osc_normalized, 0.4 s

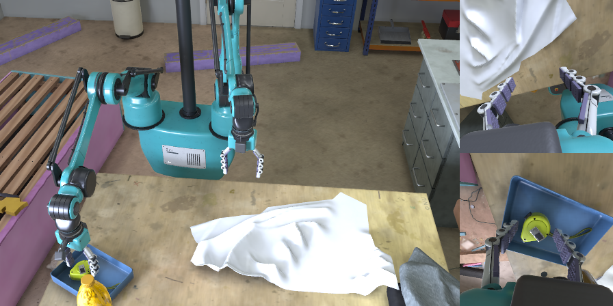R 744 -148 45, 0 0 -100, 23 97 0, 77. L 394 283 188, 1 0 -100, 1 -100 0, 95. Camera 1603 472 1291, -75 -14 -64, -18 98 0

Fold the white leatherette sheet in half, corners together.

[-0.152, -0.093, 0.397, 0.104, 0.092, -0.154, -0.61, 0.417, -0.240, -0.174, 0.016, -0.102, 0.127, -0.24]
